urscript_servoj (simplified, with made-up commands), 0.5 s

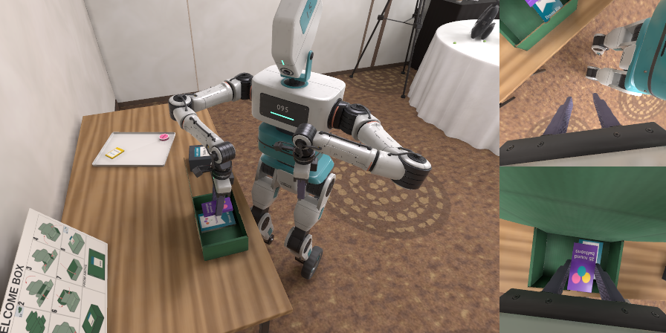R joints 92 19 -95 93 85 -92 114, 470 -76 125, 7 -14 -99, -64 -76 6, 56. L joints 95 50 -82 130 110 -98 12, 285 175 201, -17 0 -98, -93 -34 16, 50. Torso joints 351. Base. Camera 1016 448 953, -63 -43 -65, -56 83 0
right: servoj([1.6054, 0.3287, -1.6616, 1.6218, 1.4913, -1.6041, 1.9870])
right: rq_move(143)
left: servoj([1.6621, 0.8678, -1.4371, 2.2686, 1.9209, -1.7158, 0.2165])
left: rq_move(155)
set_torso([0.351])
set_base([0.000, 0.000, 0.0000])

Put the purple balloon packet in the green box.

right: servoj([1.5845, 0.1373, -1.6665, 1.3577, 1.4036, -1.5525, 1.9170])
right: rq_move(179)
left: servoj([1.6615, 0.8679, -1.4373, 2.2689, 1.9211, -1.7147, 0.2165])
set_base([0.000, 0.000, 0.0004])
